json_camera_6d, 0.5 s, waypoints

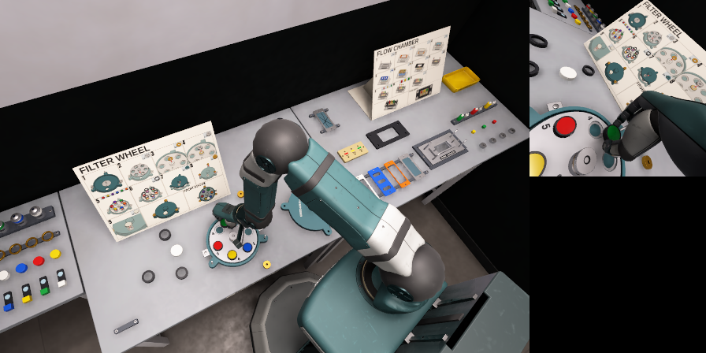R -137 155 1082, -9 47 87, -81 -55 21, 16, tips 15 25 124, 15 67 125, 6 45 63. Base. Camera 1943, 9 -47 -88
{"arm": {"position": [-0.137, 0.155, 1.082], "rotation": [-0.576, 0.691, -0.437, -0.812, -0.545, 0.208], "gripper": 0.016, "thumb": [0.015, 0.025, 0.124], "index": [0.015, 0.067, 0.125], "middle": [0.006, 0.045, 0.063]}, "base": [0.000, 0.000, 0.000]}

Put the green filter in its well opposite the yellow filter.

{"arm": {"position": [-0.103, 0.147, 1.096], "rotation": [-0.626, 0.658, -0.420, -0.775, -0.584, 0.241], "gripper": 0.000, "thumb": [0.016, 0.035, 0.122], "index": [0.016, 0.058, 0.123], "middle": [0.007, 0.045, 0.063]}, "base": [0.000, 0.000, 0.000]}
